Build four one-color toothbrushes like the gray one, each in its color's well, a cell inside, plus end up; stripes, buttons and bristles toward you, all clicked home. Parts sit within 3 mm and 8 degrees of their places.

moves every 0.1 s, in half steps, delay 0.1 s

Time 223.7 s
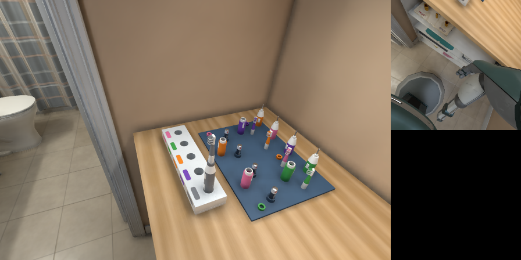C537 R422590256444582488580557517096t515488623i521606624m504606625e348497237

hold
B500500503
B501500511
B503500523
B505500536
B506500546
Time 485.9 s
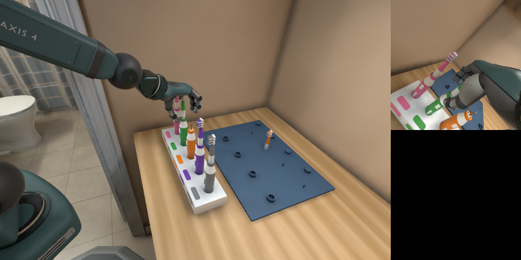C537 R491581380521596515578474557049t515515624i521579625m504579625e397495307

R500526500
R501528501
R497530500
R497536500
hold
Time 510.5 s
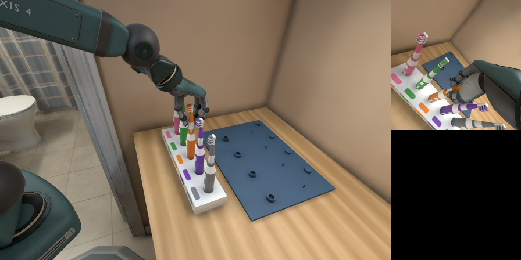C537 R495575363502600497586500551013t515532624i521558625m504561626e397495308

R499498499501502501500t500496500i500507501m500505500
R500492497508510497500t500490500i500511501m500510500
R500486494517516493500i500510500
R497484495521520492500
R497486495521520492500
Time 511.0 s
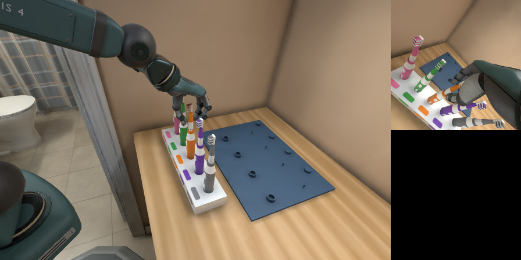C537 R495573363505600505590493543032t515523624i521570625m504571625e393495305

R500492497514512494500
R501496499
hold
hold
R500512503498496496500t500494500i500506500m500506500
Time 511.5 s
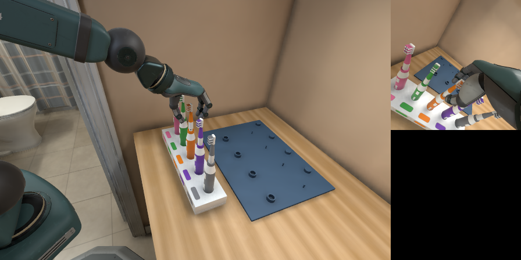C537 R495571363509599513593487535034t515522624i521571625m504572625e391496304

R502524507498492490500t500492500i500508500m500508500
R503528508498490487500
R503528508498490485500
R503530508498490485500
R503528508498492487500
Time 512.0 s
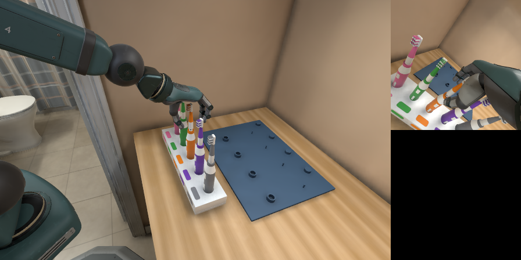C537 R496578364518598512588478543050t515515624i521579625m504580625e393495305

R502520504498496493500
R500516500500498497500
R499518499
R500524500
R500528500
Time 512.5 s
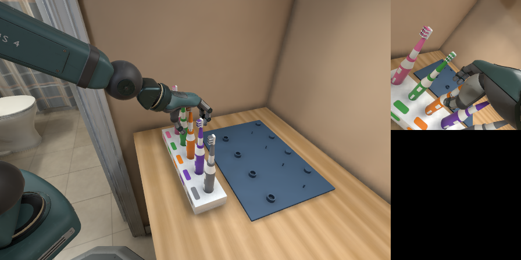C537 R497581365524596512585473545050t515514624i521579625m504580625e394495306

R497534500
R497540500
R499542501
R497536500
hold
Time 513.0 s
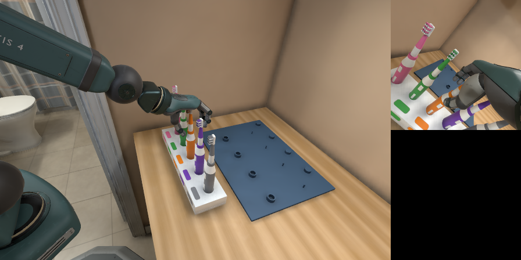C537 R497582365524596513585473545050t515514624i521579625m504580625e395495307

hold
R500536500
hold
R499528501
R497520500
R499508501
R499496499499500504500
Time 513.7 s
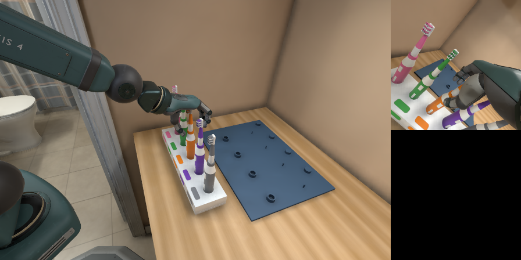C537 R497582365524596512585473546050t515514624i521579625m504580625e395495306

R495480493492502515500
R492466488489502525500
R494460489491502519500
R501458490496502507500
R511450475498506506500
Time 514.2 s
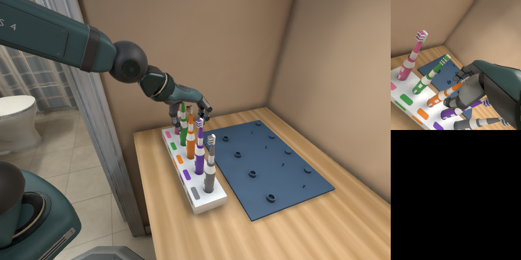C537 R495575363510599505588488546050t515514624i521579625m504580625e392496305

R520442459496512510500t501506500i500494500m500494500
R524442449495516512500i500489500m500489500
R527448446495514512500m500493500
R523460453495512509500t500504500i500495500m500494500
R518472465498510506500t500504500i500498500
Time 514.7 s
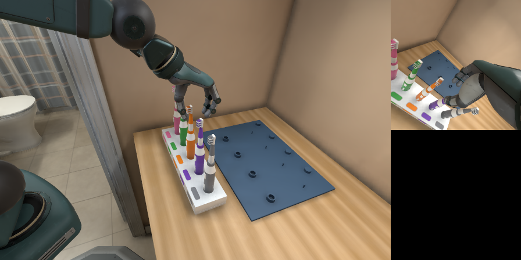C537 R500561351502600501593498536035t515520624i521569625m504571625e392495306

R507486480t500504500
R502496491t500501500
Rt500504499i500496499m500498499
R501500499t499500500i500501500m501500500
R500500500499498501500t500504500i500498500m500499500
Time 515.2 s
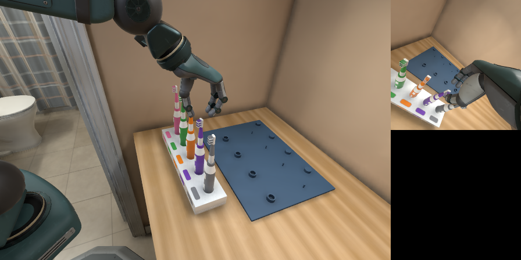C537 R502558348500600500595500533027t515525624i521567625m504568625e393495306

R499504504493490499500t500507499i500497500m500498500
R498510509488480495500t500501500i500501500m500501500
R495512509487476494500m500501500
R495512509487478494500
R498520506493486496500
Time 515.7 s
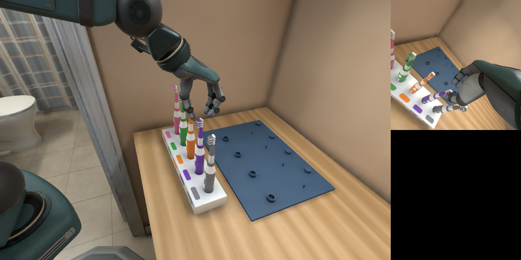C537 R501560349505599491588500547027t515526624i521568625m504568625e393495306

R500530500
R501542496500502500500
R502550494
R503550497
R503544497t500504500i500496500m500495500
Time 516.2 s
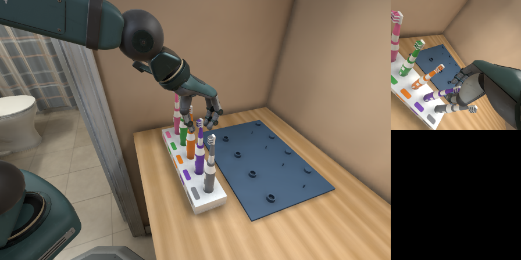C537 R502571349506599490588500548027t515526624i521568625m504568625e395495307

R501534496500502500500
R501524496i500496500
R501512499t500502500i500499500m500499500
Rt500506498i500497499m500498499
Rt500501500i500499500m500499500
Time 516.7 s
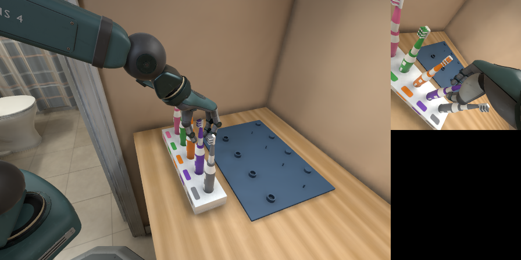C537 R502577348505599490588500548017t515531624i521564625m504563625e397495308

Rt500504499i500497499m500498499
Rt500501501i500498501m500496501
Rt500502501i500497501
Rt500502501m500496501
Rt500504500i500495500m500494500
Rt500505500i500494500m500494500
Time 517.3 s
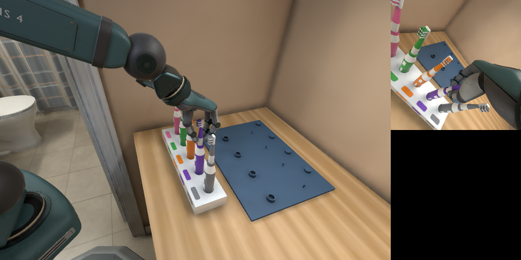C537 R502577348505599490588500548010t515534624i521560626m504559626e397495308

Rt499500500i500497500m500494500
Rt500504499i500497499m500499499
Rt501509497i500495498m500499498
Rt501512496i500494497
Rt501509497i500495498
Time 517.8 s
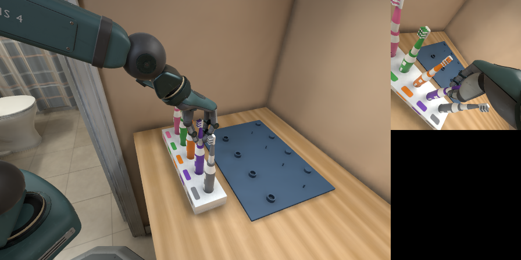C537 R502577348505599490588500548005t515536624i521557626m504554625e397495308

Rt501509498i499494498m500497499
Ri499493498m501496499
hold
Rt501509497
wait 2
R499502504500498500500t502513496i499491497m500496498
R496504507t502517494i499489496m500495497
